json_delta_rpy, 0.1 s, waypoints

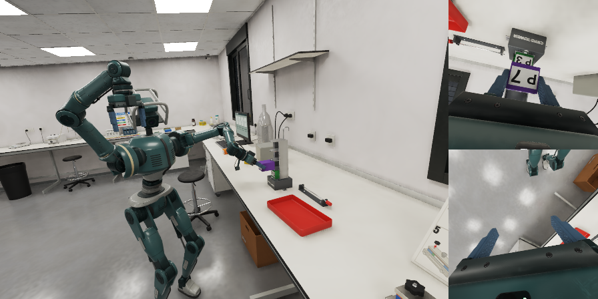R 321 -302 1392, 0 0 -100, 0 100 0, 110. L 597 313 1052, 57 56 -60, -71 71 -1, 56. Base. Camera 1071 -791 1463, -53 81 -24, 84 53 -9

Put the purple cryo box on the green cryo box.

{"right": {"position": {"x": -0.1, "y": 0.0, "z": 0.0}}, "left": {"position": {"x": 23.6, "y": 23.8, "z": 0.2}, "rotation": {"roll": 0.4, "pitch": 0.5, "yaw": -0.9}, "grip": 0.40}, "base": {"forward": 0.7, "left": -0.2, "turn_left": 0.0}}
